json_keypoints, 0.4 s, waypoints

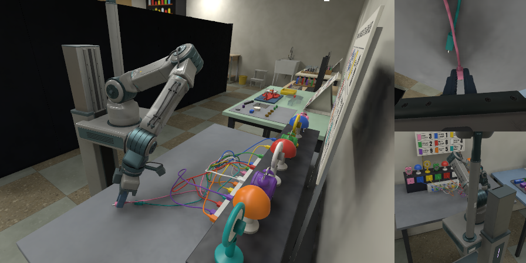R 334 -371 37, -29 -23 -93, 64 -77 -1, 12. Camera 729 -751 526, -32 85 -42, 93 37 4
{"arm": {"points": [368.7, -343.5, 148.3, 324.1, -358.3, 36.7, 344.6, -383.0, 36.4]}}

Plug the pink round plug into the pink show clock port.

{"arm": {"points": [361.1, -300.2, 225.0, 339.2, -329.1, 110.2, 358.1, -335.6, 110.0]}}
